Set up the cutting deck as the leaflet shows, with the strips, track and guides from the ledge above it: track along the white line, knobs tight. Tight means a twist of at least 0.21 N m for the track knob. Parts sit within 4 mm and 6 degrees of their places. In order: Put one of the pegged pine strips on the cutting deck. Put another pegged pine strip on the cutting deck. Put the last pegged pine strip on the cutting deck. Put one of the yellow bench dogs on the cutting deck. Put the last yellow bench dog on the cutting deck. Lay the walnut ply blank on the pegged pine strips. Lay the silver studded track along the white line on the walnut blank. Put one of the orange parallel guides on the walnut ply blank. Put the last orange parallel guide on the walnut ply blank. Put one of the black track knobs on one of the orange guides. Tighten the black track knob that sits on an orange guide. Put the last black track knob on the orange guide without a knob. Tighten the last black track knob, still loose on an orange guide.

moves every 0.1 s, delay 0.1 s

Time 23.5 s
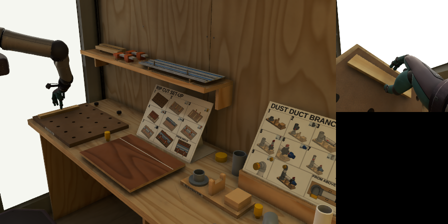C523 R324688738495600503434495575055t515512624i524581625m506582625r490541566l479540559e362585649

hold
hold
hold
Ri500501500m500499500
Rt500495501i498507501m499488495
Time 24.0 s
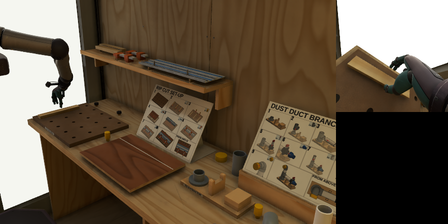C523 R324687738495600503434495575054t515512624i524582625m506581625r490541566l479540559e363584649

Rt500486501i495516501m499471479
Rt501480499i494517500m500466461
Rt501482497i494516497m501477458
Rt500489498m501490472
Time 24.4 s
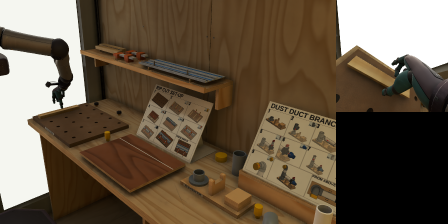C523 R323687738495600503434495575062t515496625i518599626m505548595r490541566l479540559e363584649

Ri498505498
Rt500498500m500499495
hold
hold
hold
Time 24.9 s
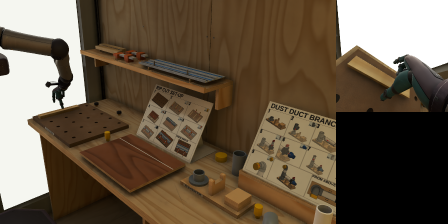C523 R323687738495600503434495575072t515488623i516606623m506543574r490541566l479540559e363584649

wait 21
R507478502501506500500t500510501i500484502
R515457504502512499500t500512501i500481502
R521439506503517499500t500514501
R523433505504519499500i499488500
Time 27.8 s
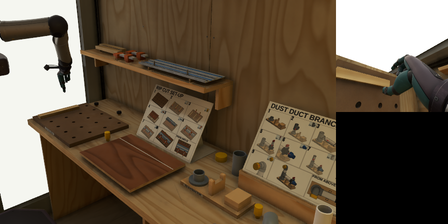C523 R334658741498600509458491590042t515504625i515579626m506543574r490541566l479540559e365556646

R525431504504521500500t500511500
R526432503504521500500t500501500i500497500
R527432503504522499500t500506500i501491499m500500499r500500499l500500499
R528433502504523499500t500504500i500500499m500500501r500500501l500499501
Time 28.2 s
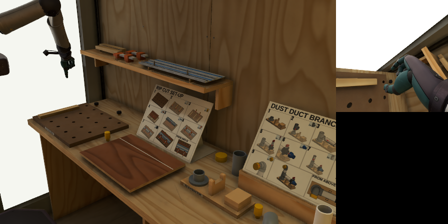C523 R342637743501599513479487597034t515511625i515576626m506543574r490541566l479540559e360533645

R529433502504523499500t500504500i500503500m500500501
R530433502504524499500t500502500r500500501l500500501
R531436503504524499500
R533440506505524499500
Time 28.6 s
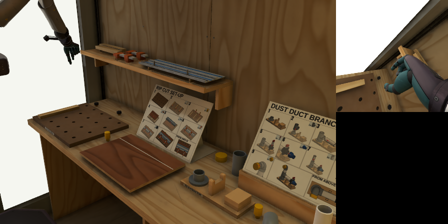C523 R352616744506598517504483598030t515516624i515577625m506543575r490540566l479539560e349511644

R537449511505525499500
R541458517505525499500
R545470523505525499500
R547480528505524499500
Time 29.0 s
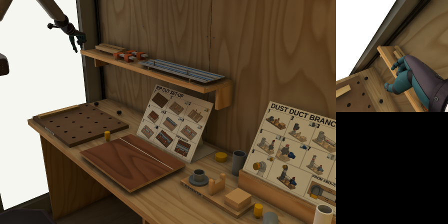C523 R364601747511597519530478593029t515516624i515578625m506543575r490540566l479539560e334496648

R548489531504523499500
R549495533504522499500
R549498534504521499500
R549500534504521498500
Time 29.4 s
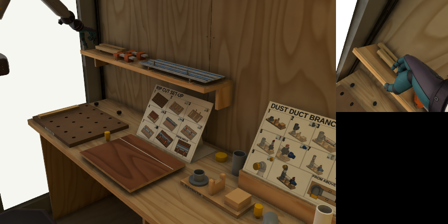C523 R380597757516597520552474581029t515516624i515578625m506543575r490540566l479539560e325495664

R549501535504521498500
R545502533503520498500
R532500525503515498500
R517500514
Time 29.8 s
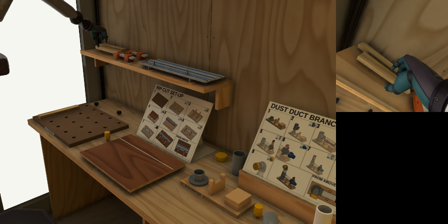C523 R396597768521596520569471566029t515516624i515578625m506543575r490540566l479539560e318503684

hold
R502500499
hold
hold
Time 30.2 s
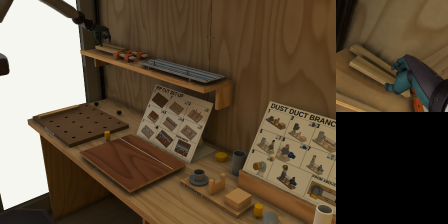C523 R398597770523595520572469563029t515516624i515578625m506543575r490540566l479539560e314507691

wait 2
R500500497
hold
R500500497
hold
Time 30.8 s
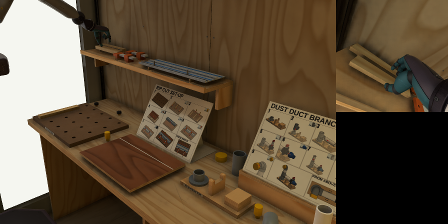C523 R399598770524595520571469563029t515516624i515578625m506543575r490540566l479539560e314507691

hold
R505507500
R509515502
R511521502499501501500
R508522502
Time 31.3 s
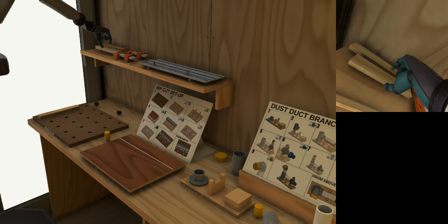C523 R400600771524595520572469563029t515516624i515578625m506543575r490540566l479539560e316508692

R504520500
R501517499
R500512498
hold
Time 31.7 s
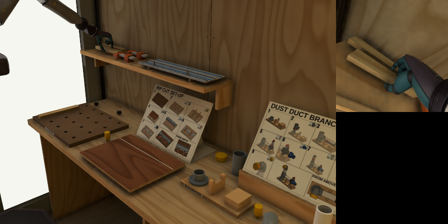C523 R402607771523595519572470562029t515516624i515578625m506543575r490540566l479539560e318513694

hold
Rt500505500i500495500
hold
Rt500505500i500495500
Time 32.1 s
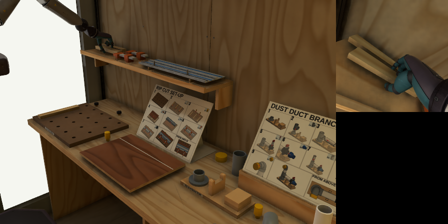C523 R402608771523595519572470562026t515518625i515576625m506543575r490540566l479539560e319514695

Rt500505500i500501500
Rt500504500
Rt500500499i500498500
Rt500504499i500490499m500500498r500500499l500500499
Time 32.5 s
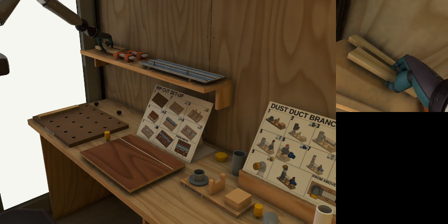C523 R402608771523595519572470562022t515522625i515576626m506543575r490540566l479539560e319514695

Rt500509498i501485497m500500497r500500497l500500497
Rt501513497i502485496m500500497l501500497
Rt501514497i502487497m500500497r500500497
Rt501515497m500500497r500500497l501501498
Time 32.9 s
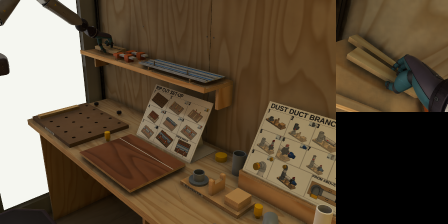C523 R402608771523595519572470562020t515522624i515571625m506543572r490540564l479539557e319514695

Ri501487498m500500497l501500498
Rm500500497r500500497l500500498
Rm500500497r500500497l500500498
hold
R500498498i502486497m500500497r500501497l500501498
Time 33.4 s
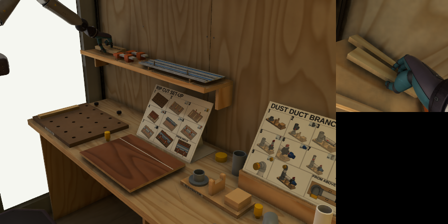C523 R402608771523595519572470562020t515523624i515571625m506543567r491540559l479540554e319514695

R500492498
R499485497
R495473494m500501498r499501499l500501498
R491467491
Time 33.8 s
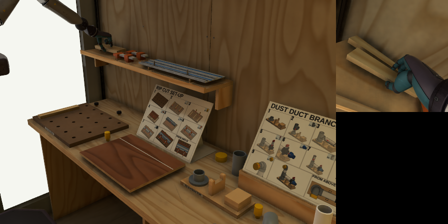C523 R402606771523595519572470562020t515522624i515571625m506543564r491541557l479541552e318513694

R491472491
Rm500501499r500501499
hold
hold
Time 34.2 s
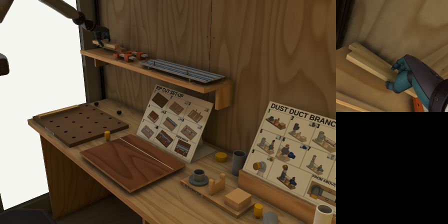C523 R399598769523595519572470562020t515522624i515571625m506545562r490542556l478542551e314507691

R500498498
hold
R497498495
R485497482
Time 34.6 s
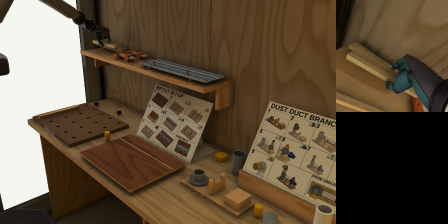C523 R399598769523595519572470562021t515522624i515571625m506545562r490542556l478542551e314507691

R470497466
R458496452
R452496446
R451497444
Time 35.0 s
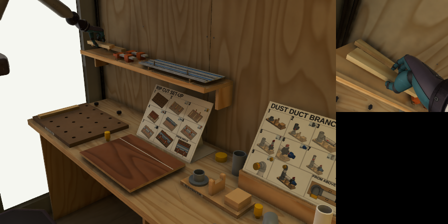C523 R390597760523595519572470562021t515522624i516571625m506545562r490542556l478542551e311501686

R451500445
R453507445
R455516445
R460528447
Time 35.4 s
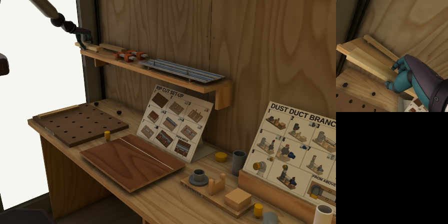C523 R375598743524595520572469562021t515522624i516571625m506545562r490542556l478542551e303490676

R465538450e505501499
R471548454e514511512
R476554457e521521522
R478557460500501500500
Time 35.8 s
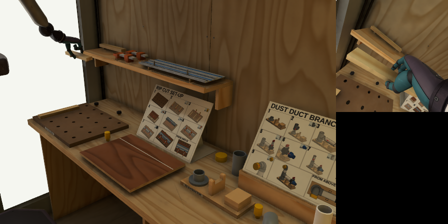C523 R363612727523595519572470562021t515522624i516571625m506545562r490542556l478542551e305491676

R480559462500503500500
R481560464500508501500
R484560467500514501500
R487557472500520502500
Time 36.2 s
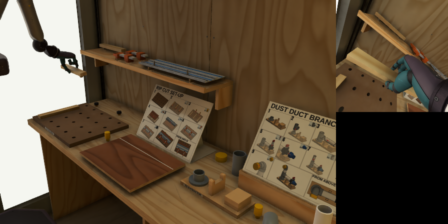C523 R358629717524595518575470559021t515522624i516571625m506545562r490542556l478542551e311499685

R490552477500523501500
R493545482500525501500
R494540485500525501500
R496536487500525501500
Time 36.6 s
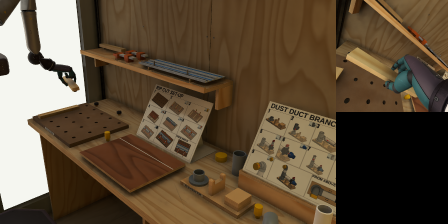C523 R355645710526596512588471539021t515522624i516571625m506545562r490542556l478542551e315515698

R497533489500525501500t502514497r500501500
R498530491500525501500
R498528493500526502500
R498527494500526502500
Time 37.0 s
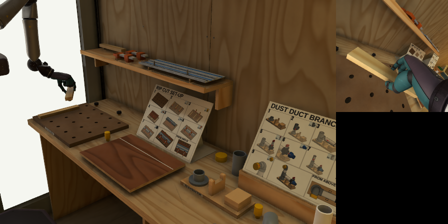C523 R354656707528596506595472513021t516522624i516571625m506545562r490543556l478542551e314526705

R499527494500526502500
R499526494500525502500
R500526495500525502500
R500525495500525502500
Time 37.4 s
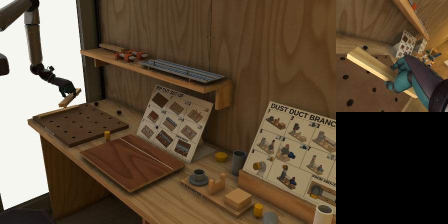C523 R354664705526597498596474487021t516522624i516571625m506545562r490543556l478542551e314534709

R500525495500525501500
R500525495500525501500
R500525495500526501500
R500525494500526502500
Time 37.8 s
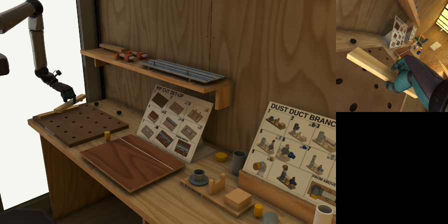C523 R354673704524597492589475461021t516522624i516571625m506545562r490543556l478542551e317541710

R500525494501526502500
R500527494501525502500
R500529495501524502500
R500533496500520502500
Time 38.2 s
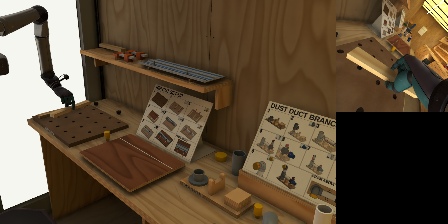C523 R354681702519597486575477438021t516522624i516571625m506545562r490543556l478542551e324550708

R500536497500515501500
R500528497500509501500
hold
hold
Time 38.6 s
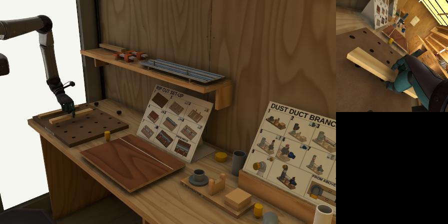C523 R354692702515597483564478426021t516522624i516571625m506545562r490543556l478542551e328563706

hold
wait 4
R501499500
hold
hold
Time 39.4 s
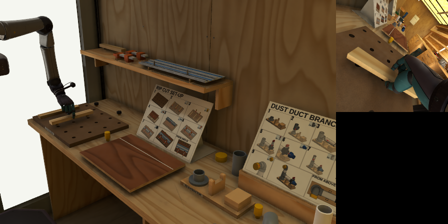C523 R354692701515598484564478426021t516522624i516571625m506545562r490543556l478542551e328563706

hold
hold
R502502499
R503505500501499501500
R504508500
